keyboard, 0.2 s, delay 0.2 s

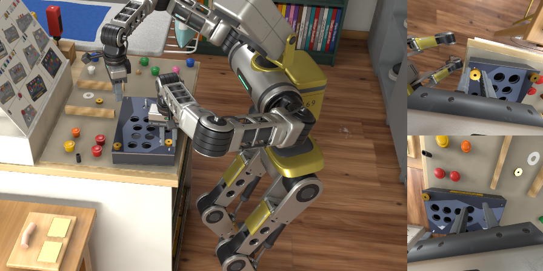R -233 1055 1429, 0 100 -1, -32 1 95, 34. L -64 1108 1268, 0 100 0, -99 0 11, 22. Base. Camera 2071, 2 65 76, 100 -4 0

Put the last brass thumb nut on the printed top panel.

L> a1 f6 w1 x10
